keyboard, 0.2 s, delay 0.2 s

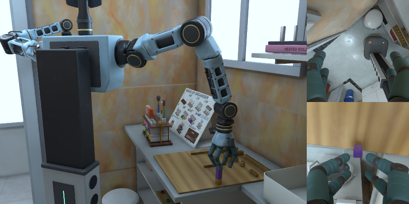R 264 463 974, -1 100 0, 92 0 39, 28, tips 18 -22 131, 19 22 131, -19 22 131, -19 -21 131. L -496 117 1587, 0 100 0, 93 0 -36, 112, tips 19 66 131, 19 -66 131, -19 -66 131, -19 66 131. Base. Camera 568, 0 21 98, 100 1 0

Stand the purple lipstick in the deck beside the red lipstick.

R> f11 s1 e1
